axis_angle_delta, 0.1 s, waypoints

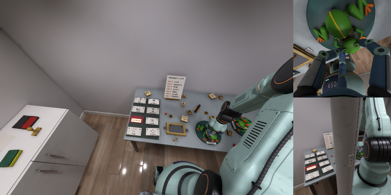R 309 -200 68, -20 2 -98, -86 -49 17, 29, tips 0 -5 146, 47 27 147, -6 4 146. Base. Camera 42 218 768, 61 7 -79, 11 -99 0

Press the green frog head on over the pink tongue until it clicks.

position: 0.0 0.0 -0.5; rotation: -0.16 -0.95 -0.27 0.4; gripper: 1.3; thumb: 0.0 1.0 -0.5; index: -1.4 -1.0 -0.1; middle: 1.2 -0.8 -0.8
base: 0.0 -0.1 0.0
